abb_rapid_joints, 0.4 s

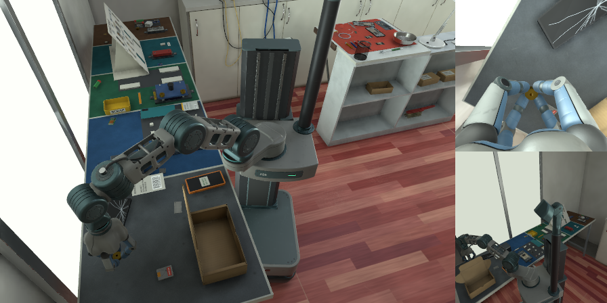R joints 45 -1 47 59 1 74 -145, 541 -465 80, 0 -1 -100, -18 98 -1, 19, tips 0 -17 157, 18 0 157, 0 20 157, -20 0 157. Torso joints 580. Base. Camera 945 -125 933, -70 -3 -71, -3 100 0
MoveAbsJ [44.8,-1.3,46.9,58.7,0.8,74.0,-144.9], vmax, fine, tool0;
g_MoveTo 18.8;
Set_thumb [0.0,-17.4,156.6];
Set_index [18.1,0.0,157.0];
Set_middle [0.0,20.5,157.0];
Set_ring [-19.7,0.0,157.0];
Set_torso [579.8];
Set_base [0.0,0.0,0.0];

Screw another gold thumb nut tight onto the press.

MoveAbsJ [45.6,-1.7,37.7,63.4,2.0,78.8,-147.9], vmax, fine, tool0;
g_MoveTo 3.8;
Set_thumb [0.0,1.7,146.2];
Set_index [-9.9,0.0,138.8];
Set_middle [0.0,-8.8,139.4];
Set_ring [8.4,0.0,139.6];
